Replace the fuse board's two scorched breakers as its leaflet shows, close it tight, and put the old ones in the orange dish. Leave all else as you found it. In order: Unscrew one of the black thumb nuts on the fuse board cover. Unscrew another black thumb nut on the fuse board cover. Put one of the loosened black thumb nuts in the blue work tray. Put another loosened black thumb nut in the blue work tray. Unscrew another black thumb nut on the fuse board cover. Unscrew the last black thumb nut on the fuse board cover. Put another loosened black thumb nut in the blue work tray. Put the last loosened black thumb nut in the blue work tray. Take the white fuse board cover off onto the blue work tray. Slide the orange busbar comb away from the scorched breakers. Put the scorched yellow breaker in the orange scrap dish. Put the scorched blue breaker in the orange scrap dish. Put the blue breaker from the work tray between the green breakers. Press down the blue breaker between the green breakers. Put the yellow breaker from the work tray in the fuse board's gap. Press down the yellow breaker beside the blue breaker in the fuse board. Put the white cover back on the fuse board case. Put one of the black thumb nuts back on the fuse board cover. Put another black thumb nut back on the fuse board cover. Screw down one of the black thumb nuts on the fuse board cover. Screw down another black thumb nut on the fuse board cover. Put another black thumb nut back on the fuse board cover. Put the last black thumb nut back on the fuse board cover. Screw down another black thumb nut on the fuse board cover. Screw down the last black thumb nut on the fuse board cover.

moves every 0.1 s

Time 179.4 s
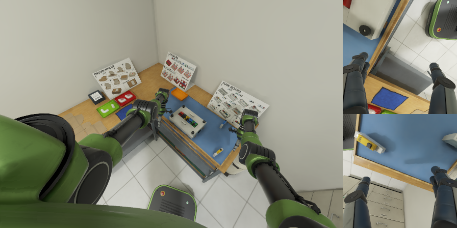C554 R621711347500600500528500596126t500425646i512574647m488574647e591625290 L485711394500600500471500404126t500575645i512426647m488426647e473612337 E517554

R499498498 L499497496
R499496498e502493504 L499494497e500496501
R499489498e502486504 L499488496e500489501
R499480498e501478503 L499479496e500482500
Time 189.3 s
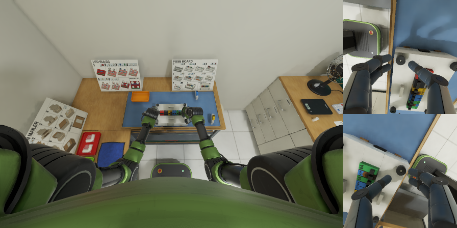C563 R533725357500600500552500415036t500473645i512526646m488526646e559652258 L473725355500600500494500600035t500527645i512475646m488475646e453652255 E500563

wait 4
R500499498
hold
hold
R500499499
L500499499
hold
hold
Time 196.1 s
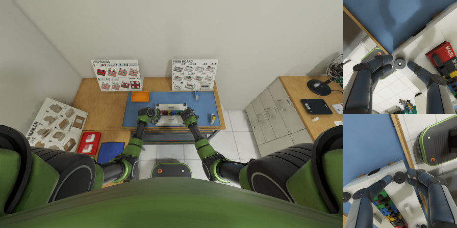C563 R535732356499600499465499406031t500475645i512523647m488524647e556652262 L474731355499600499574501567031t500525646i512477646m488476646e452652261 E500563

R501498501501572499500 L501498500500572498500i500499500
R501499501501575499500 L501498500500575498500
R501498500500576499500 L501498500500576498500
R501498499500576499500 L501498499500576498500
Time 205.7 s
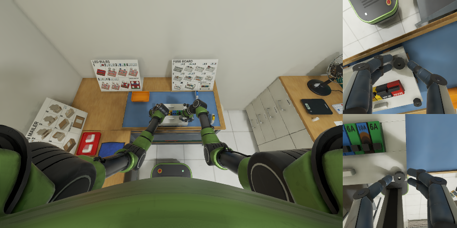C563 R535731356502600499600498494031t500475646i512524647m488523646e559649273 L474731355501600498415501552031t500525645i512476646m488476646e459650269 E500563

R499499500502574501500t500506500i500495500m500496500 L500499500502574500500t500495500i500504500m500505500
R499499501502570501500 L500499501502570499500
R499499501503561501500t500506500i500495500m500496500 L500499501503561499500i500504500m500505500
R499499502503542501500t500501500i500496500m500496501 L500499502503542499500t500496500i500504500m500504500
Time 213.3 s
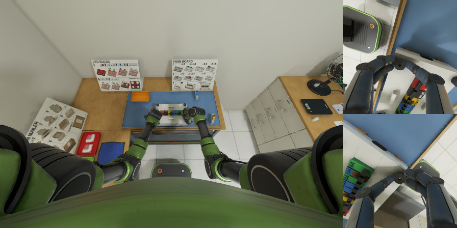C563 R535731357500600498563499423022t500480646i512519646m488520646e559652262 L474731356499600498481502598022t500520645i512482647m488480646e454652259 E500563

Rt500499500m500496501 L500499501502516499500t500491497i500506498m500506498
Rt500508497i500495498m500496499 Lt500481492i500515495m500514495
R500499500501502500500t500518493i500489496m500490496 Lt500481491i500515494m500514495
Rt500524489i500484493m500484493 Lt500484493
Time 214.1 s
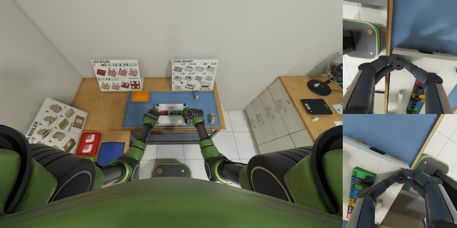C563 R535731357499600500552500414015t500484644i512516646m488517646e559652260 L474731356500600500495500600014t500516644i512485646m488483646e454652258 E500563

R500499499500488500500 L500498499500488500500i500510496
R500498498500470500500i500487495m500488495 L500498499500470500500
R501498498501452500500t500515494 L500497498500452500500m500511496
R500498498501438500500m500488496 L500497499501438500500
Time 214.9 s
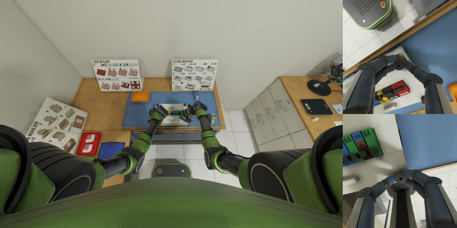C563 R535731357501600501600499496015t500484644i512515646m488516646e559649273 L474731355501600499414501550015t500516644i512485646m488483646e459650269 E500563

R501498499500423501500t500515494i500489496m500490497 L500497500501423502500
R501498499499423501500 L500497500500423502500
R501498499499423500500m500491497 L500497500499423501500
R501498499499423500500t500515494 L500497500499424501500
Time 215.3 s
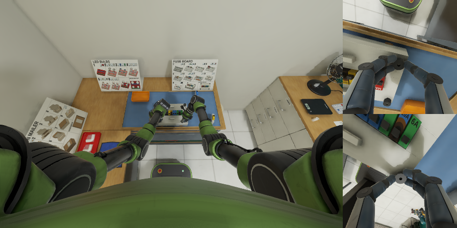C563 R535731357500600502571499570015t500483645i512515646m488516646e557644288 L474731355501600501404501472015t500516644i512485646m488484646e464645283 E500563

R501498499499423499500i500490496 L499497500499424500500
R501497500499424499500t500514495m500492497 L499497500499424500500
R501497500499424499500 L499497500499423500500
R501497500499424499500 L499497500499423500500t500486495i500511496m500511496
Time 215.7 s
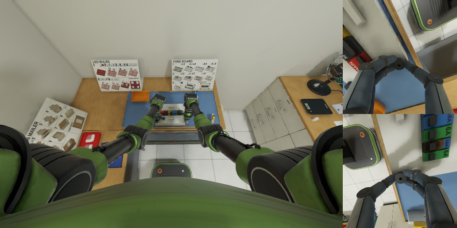C563 R535731356499600502498498600015t500483645i512515646m488516646e551639296 L474731355500600502454501411015t500517644i512485646m488484646e462640293 E500563

R501498500500423498500 L499497500499423500500
R501498500500423498500m500493497 L499497500499423499500i500510496
R501498500501423498500t500514495i500491497 L499497499499423499500i500509497
R501498500501423498500t500513495 L499497499500423499500t500487495i500508497m500509497
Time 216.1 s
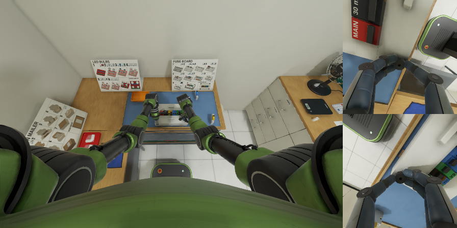C563 R535731356498600501426498567015t500483645i512515646m488516646e547641291 L474731355499600501534501406015t500517645i512486646m488485646e457641292 E500563

R501498500501423498500 L499497499500423499500
R500498500501423498500 L500497499500423498500t500488495i500507497m500508497
R500498500501423498500 L500498498500423498500t500488496
R500498500502423499500 L500498498501423498500t500489496i500507498
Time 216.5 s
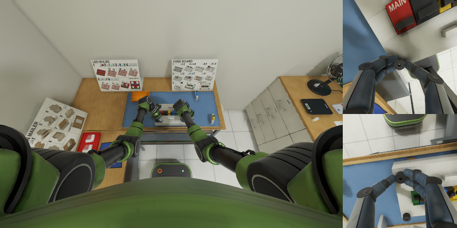C563 R535731356498600499400498492015t500484645i512516646m488516646e549647279 L474731355498600500592502460015t500517645i512486646m488485646e453646281 E500563

R500498500502423499500 L500498498501423498500
R500498500502423499500 L500497498501423499500i500506498m500507497
R499498499503425499500t500508497i500493497m500495498 L500498498501424499500t500493497i500504498m500505498
R499498499503429500500t500502500i500498500m500499500 L500498498502428499500t500498500i500501500m500501500
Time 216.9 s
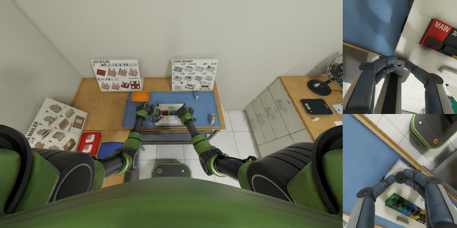C563 R535731357499600498438498421016t500483645i512516646m488516646e554651265 L474731356498600498592502539015t500518645i512486646m488484646e452651266 E500563

R499499499503435500500t500499500i500501500m500501500 L500499498502433499500t500501500i500499500m500499500
R500499500503450500500t500498500i500503500m500502500 L501498499503449499500t500502500i500497500m500497500
Rt500497500i500504500m500504500 Lt500502500i500496500m500496500
Rt500496500i500506500m500505500 Lt500504500i500493500m500494500
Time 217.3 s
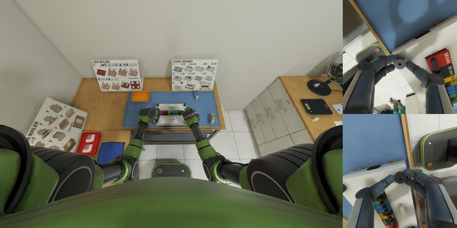C563 R535731357500600500492500400021t500480645i512518646m488518646e558652260 L474730356499600499554501584021t500521645i512483646m488482646e452652259 E500563

Rt500495500i500505500m500505500 Lt500505500i500494500m500495500
R500499500500498501500i500504500 L500500500t500503500i500495500
L500500500500499500500
R500499499 Lm500499500
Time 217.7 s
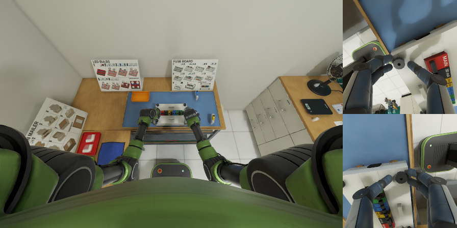C563 R535731357499600500497500400031t500475645i512523646m488523646e558652259 L474731356500600500550500587031t500525645i512477646m488477646e453652258 E500563

R500499499500500500500
hold
R500499498500513499500 L500499498500513500500
R500499498499531499500 L500499498500531500500
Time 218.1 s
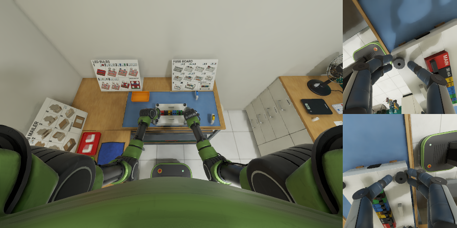C563 R535731357499600500491500400031t500475645i512524646m488523646e558652259 L474731356499600500555501584031t500525645i512476646m488477646e452652259 E500563

R500499498500548499500 L499498497501548500500
R500499499500561499500 L500498498501561499500
R501499500501569499500 L500499499500569499500
R501498501501574499500 L501498500500574498500
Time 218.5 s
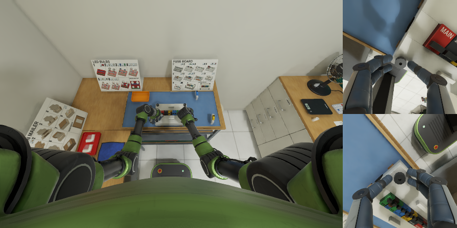C563 R535731357499600499434499425031t500475645i512524646m488523646e555651265 L474731355498600500594502535031t500525645i512476646m488477646e452651264 E500563

R501498501501576499500 L501498500500576498500
R501498500500576498500 L501498499499576498500
R501498499500576498500 L501498499499576499500
R500498498499576499500 L501498498499576500500
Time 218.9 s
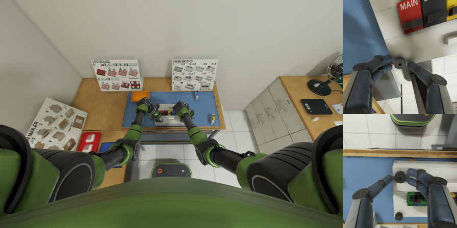C563 R536731357499600501400499496031t500475645i512524646m488523646e549647277 L474731355499600502590501456031t500525645i512476646m488477646e453647278 E500563

R501498497499576499500 L500498498499576500500
R501498497499576500500 L500498497498576500500
R501498497498577500500 L500497497498576501500
R500498497498577500500 L500497497498576501500
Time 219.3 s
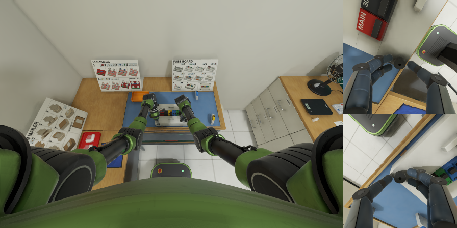C563 R535731356500600502429499570031t500475645i512524646m488523646e547641290 L474731355501600502530502405031t500525645i512476646m488477646e457642290 E500563

R500498498498576501500 L500498498499576502500
R500498497499576501500 L499498499499576502500
R500498498499576501500 L499498498499576502500
R500498497499577501500 L499498498499576502500
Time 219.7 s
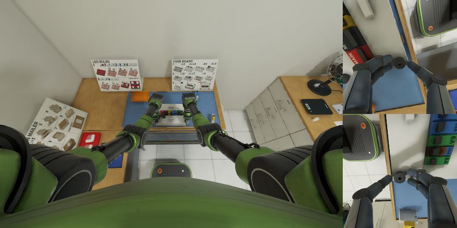C563 R535731356501600501502499600031t500475645i512524646m488523646e550639295 L474731355501600501451502413031t500525645i512476646m488477646e462640292 E500563

R499499498499577501500 L499499498500577502500
R499499498500576502500 L499499499500577502500
R499499499500576502500 L499499499500577502500
R499499498500576502500 L499498499500576502500
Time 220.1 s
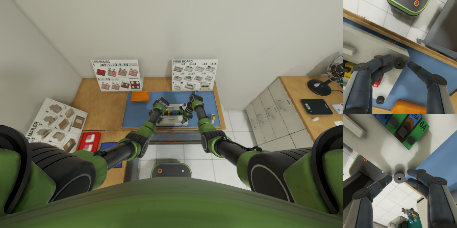C563 R535731356501600500574499567031t500475645i512524646m488523646e556643289 L474731355501600500403501476031t500525645i512476646m488477646e463644284 E500563

R499499499500577501500 L499498499500576501500
R499498499501577501500 L499499499501576501500
R499498499501577501500 L499499500501577501500
R499499499502577501500 L500499500502577501500
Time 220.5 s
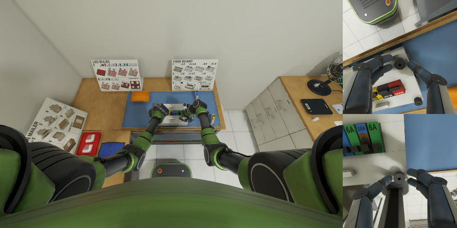C563 R535731356502600499600498491031t500475645i512524646m488523646e559649275 L474731355501600498416501554031t500525645i512476646m488477646e460649270 E500563

R499499500502575501500t500504500i500496500m500497500 L500499500502575500500t500495500i500504500m500504500
R499499501502572501500 L500499500502572500500
R499499501502567501500t500504500i500496500m500497500 L500499501502567499500t500495500i500504500
R499499502503550501500t500499500i500496500m500497501 L500499502503550499500t500500499i500504500m500504500
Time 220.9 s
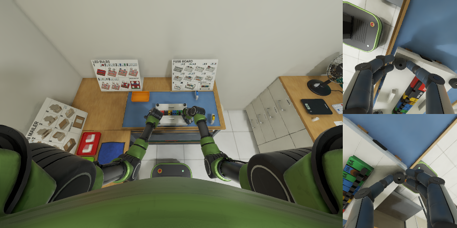C563 R535731357501600498566498425025t500478645i512520646m488520646e559652263 L474731355500600498477502597024t500521646i512480646m488480646e455652260 E500563

Rt500499500i500496500m500497501 L500499502503530499500t500500499i500504500
R499499501m500496500 Lt500492498i500504499m500504499
R500500499501505500500t500509497i500495498m500495498 Lt500479492i500513495m500512495
R500500499t500523491i500486494m500485494 Lt500471486i500520491m500520491
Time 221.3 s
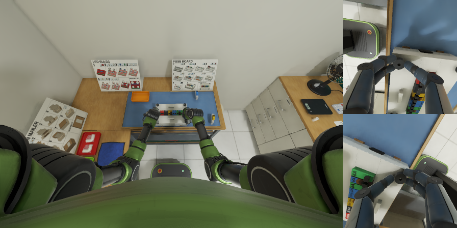C563 R535731357500600500552500414018t500481644i512516646m488517646e559652260 L474731356500600500495500600015t500516644i512485645m488484645e453652257 E500563

Rt500532483i500477489m500476489
Rt500528485 Lt500474486i500520491m500521491
R500498498500499500500t500525487i500479491 L501498498500499500500t500476488i500518492m500520492
R500498497500485500500t500523488i500480491m500478490 L501498497500485500500t500477489i500517493
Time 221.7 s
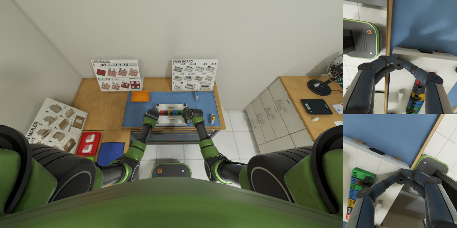C563 R535731357500600500552500415013t500484643i512514645m488516645e559652260 L474731356500600500494500600013t500515644i512486645m488484645e453652257 E500563

R500497497500466500500t500523489i500481492m500479491 L500498497500466500500t500478489m500519492
R500497497500448500500t500524488 L500498497500448500500t500478490i500516494m500518493
R500497497501436500500t500524488 L500498498501435500500t500478490i500515494m500517493
R500497498501429501500t500524489i500483493m500481492 L500497498501428501500t500479490i500514494
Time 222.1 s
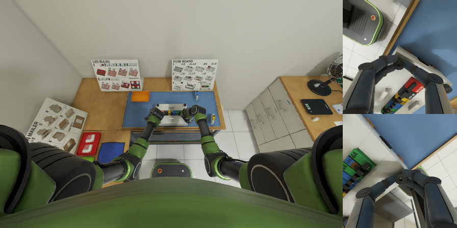C563 R535731356502600499587498452014t500484643i512513645m488515645e559651264 L474731355501600499445501584013t500516644i512486645m488484645e456652260 E500563

R500497498500425502500t500523489 L500497499501425501500t500480491m500516494
R500498498500423502500t500522489i500484493m500482492 L500497499501423501500i500513495
R500498498499423502500t500521490i500485494m500483493 L500497499501423502500t500481492m500515494
R501497498499423501500 L500497499500423502500i500512495
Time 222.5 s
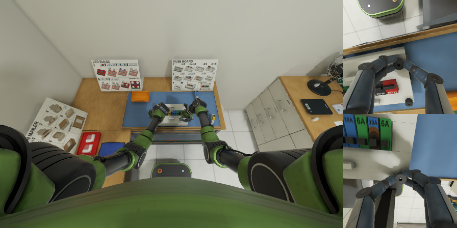C563 R535731356501600501595498530014t500484644i512513645m488515645e559648277 L474731355502600500402502518014t500516644i512486645m488484645e461649272 E500563

R501497498499423501500t500520491i500486494m500484493 L500497499500423502500
R501497498498423501500 L500497500499423501500t500482492
R502497498498423500500 L500497500499423501500i500512495m500514494
R502497499498423500500 L500497500499423501500t500483493m500514495
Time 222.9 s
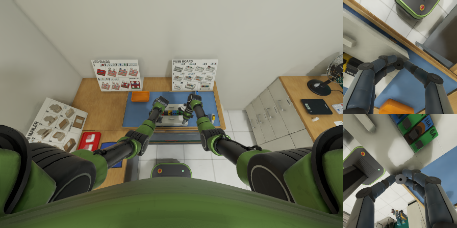C563 R535731356500600502544498590014t500483644i512513645m488515645e555642291 L474731355501600501419502441014t500516644i512486645m488484645e464643286 E500563

R502497499498423499500 L500497500499423501500
R502497499498423499500 L499497500499423501500
R502497499499423499500 L499497500499423500500
R502497500499423499500 L499497500499423500500
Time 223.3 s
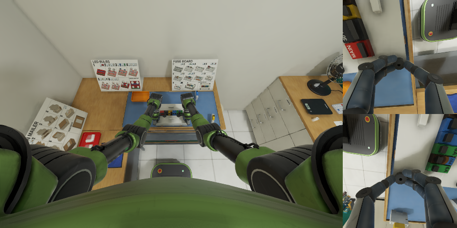C563 R535731356499600501464499593014t500483644i512513645m488515645e549639296 L474731355500600502487502401014t500516644i512486645m488484645e461640293 E500563

R502497500499423499500 L499498500499423499500
R502497500499423498500t500519492i500486494m500485494 L499498500499423499500t500483493i500511496m500513495
R501497501500423498500 L499498500499423499500i500510496m500512495
R501497501500423498500 L499498500499422499500t500484493
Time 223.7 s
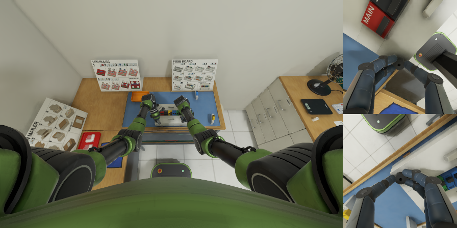C563 R535731356499600500407499538014t500483644i512514645m488515646e547642288 L474731355499600501563501423014t500517644i512486645m488484645e456643289 E500563

R501497501500424499500 L499498499499422499500
R501498501501424499500 L499498499500422499500
R500498501501424499500 L499498499500423499500
R500498500501424499500 L499498499500423499500
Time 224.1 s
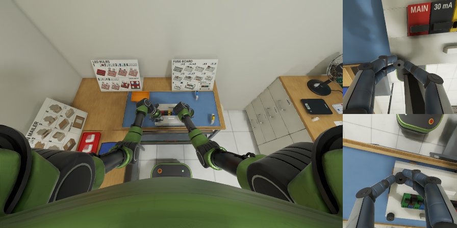C563 R535731357499600499409499458014t500484644i512514645m488516646e550648275 L474730356498600500600502493014t500517644i512486645m488484645e452648276 E500563

R499498500502424499500 L499498499501423499500
R499499500502425499500t500518492i500487494m500485494 L499499499501424499500
R499499500502429500500 L499499499502428499500
R499499500502436500500i500487495 L500499499502435499500
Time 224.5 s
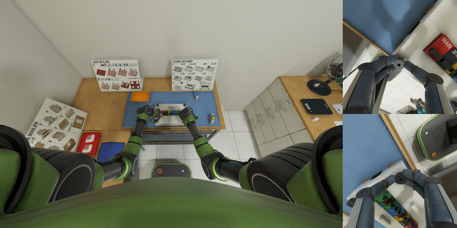C563 R535731357500600498466498406014t500483644i512513645m488515646e555651263 L474730356499600499575502567014t500517644i512486645m488484645e452651262 E500563

R499496501502454500500 L500497499502453499500
R500494500 L500494499
R500494500 L500494499502488499500
Rt500513495i500490496m500488495 Lt500483493i500511496m500514495
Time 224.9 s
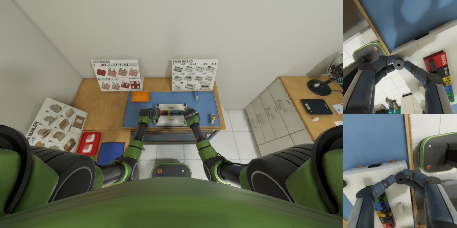C563 R535729357500600500496500400014t500484644i512514645m488516646e558652259 L474729356500600500550500586014t500516644i512486645m488484645e452652258 E500563

Rt500511496i500491497m500490496
hold
Rm500489496
hold
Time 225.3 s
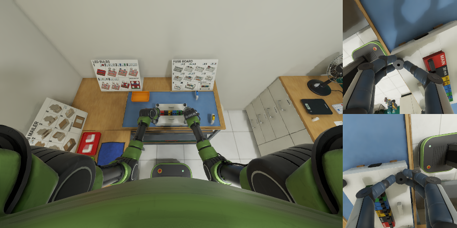C563 R535729357500600500497500400015t500484644i512514646m488516646e558652259 L474729356500600501550500587014t500516644i512485646m488484646e452652257 E500563

hold
R502488499500504500500 L499489499500506500500t500485494i500511496m500514495
R505480499500511500500 L497481499500515500500
R514480500500527500500 L492482499499532500500
R522489500500544500500 L489489499499548500500
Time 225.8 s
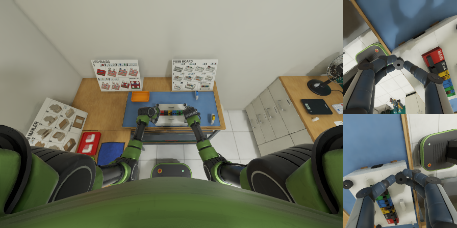C563 R537725357500600500486500401015t500484644i512514646m488516646e558652258 L473725356500600500561500579014t500516644i512485646m488483646e452652257 E500563

R529496501500557500500 L486495500499560500500t500486495i500510496m500513495
R532500502501564500500t500513495i500489495m500487495 L486498502499565500500
R534501502501566499500t500516494i500487494m500485494 L485499503500568501500
R535501502500567499500t500518492i500486493m500484493 L486499502500568501500
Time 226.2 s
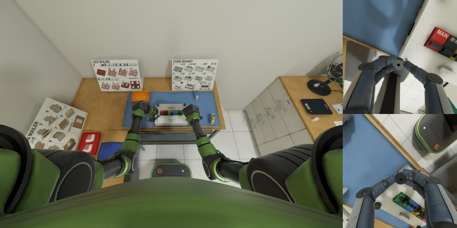C563 R546725358499600500431499428014t500484644i512514645m488516646e557651263 L469724356498600500597502526014t500516644i512485646m488483646e451651267 E500563

R535501501500567499500i500486494 L485499501500569502500t500487495i500509497m500512495
R535502501500567499500 L485499500500569503500
R534509501499566499500t500519492i500486494m500483493 L485499500501569504500t500488496i500508497
R531518501499561499500i500485494 L485500500502568505500m500511496
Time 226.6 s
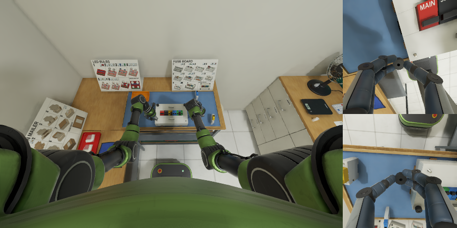C563 R556726358499600501400499491014t500484644i512513645m488516646e556649274 L464725356495600504589506454014t500516644i512485646m488483646e451647278 E500563

R524530500499546499500 L485500500503568505500
R515539499499529499500 L485500501505568505500t500488495
R508543498 L485500501506569504500t500489495m500510496
R503542498 L484500499505569502500t500490496i500507497
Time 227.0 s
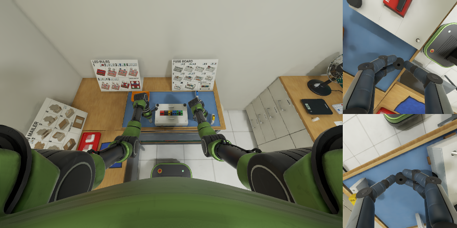C563 R562737359499600500405499531014t500484644i512514645m488516646e556645286 L459725357496599513535514407015t500516644i512485646m488483646e452646282 E500563

R501534498 L484500498501569501500
R500525498t500514495i500489496m500487495 L484500498497568502500t500488496i500509497m500512496
R500515499t500505499i500496499m500496499 L484500498495568503500t500486494i500510496m500513495
Rt500499500i500501500m500501500 L484501498493568504500
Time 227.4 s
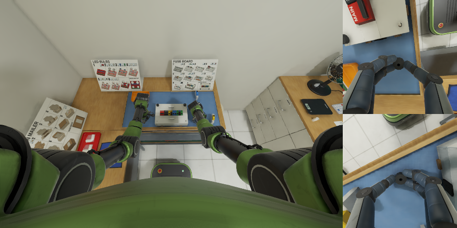C563 R563746359500600500405500532015t500483644i512514645m488516646e555640294 L454725357505599513464514408015t500516644i512485646m488483646e453646282 E500563

Rt500498500i500502500m500502500 L484507497493568506500
Rt500497500i500503500m500503500 L486514497494564506500
Rt500497500i500504500m500504500 L489528496496550506500t500486494i500511496m500514495
Rt500494500i500508500m500506500 L493539497497532506500
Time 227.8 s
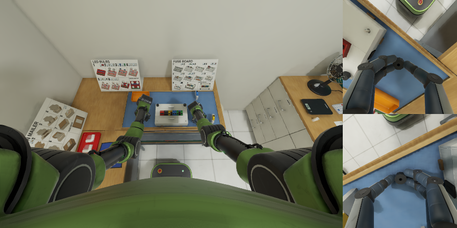C563 R562747359500600500405500532022t500480644i512517646m488520646e555640295 L450729356506600502413506450014t500516644i512485646m488483646e454646281 E500563

Rt500495501i500507501 L497544498498517505500
L499544499499507505500
Rt500498501 L500536499
L500527498t500489496i500508497m500511496
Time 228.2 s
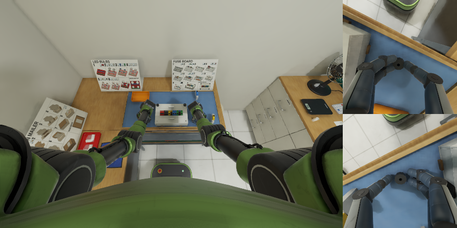C563 R563747359500600500405500532032t500475645i512524647m488525646e555640295 L449743356500600500407500463014t500516644i512485646m488483646e456643289 E500563

Ri500501500 L501516498t500496499i500503499m500504499
Lt500501500i500499500m500499500
Rt500499500 Lt500502500i500498500m500498500
Lt500503500i500497500m500497500
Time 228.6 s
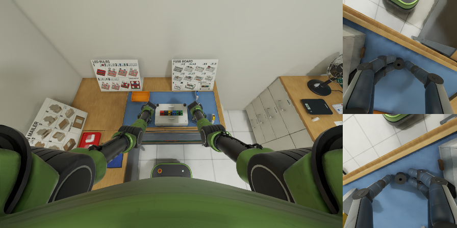C563 R562747359500600500405500532033t500474645i512525647m488525646e555640295 L449747356500600500407500463018t500518645i512483646m488482646e457641292 E500563

Lt500504500i500496500m500496500
Lt500506500i500493500m500494500
Lt500506500
Lt500504501i500496501
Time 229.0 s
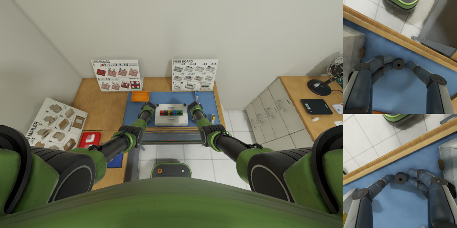C563 R562747359500600500405500532034t500474645i512525647m488525646e555640295 L449747356500600500407500463030t500524645i512477646m488476646e457640292 E500563

Li500498501
hold
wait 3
R500485499t500499500i500501500m500501500 L499483499t500501500i500499500m500499501
R500470499 L500467499500501500500
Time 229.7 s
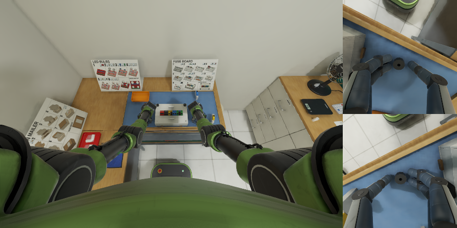C563 R562747359500600500405500532034t500473645i512525647m488525646e555640294 L449746356500600500407500463034t500526646i512475647m488475646e456641292 E500563

R499454498500503500500 L501450499500505500500
R497445497500508500500 L504442499500513500500t500501500
R492448499501524501500 L511448500500530499500
R487459502502540503500 L517461502500548499500
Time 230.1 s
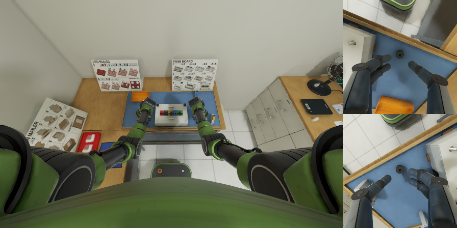C563 R562732359500600501408499540036t500473645i512526647m488526646e556645285 L450731357500600500403500475036t500527646i512474647m488474647e455647280 E500563

R483474504504554505500 L522477504500561500500
R482486506505561505500 L524487506500568500500
R481493506505564505500 L525493506500570501500
R481496504505565504500 L525496505501571500500
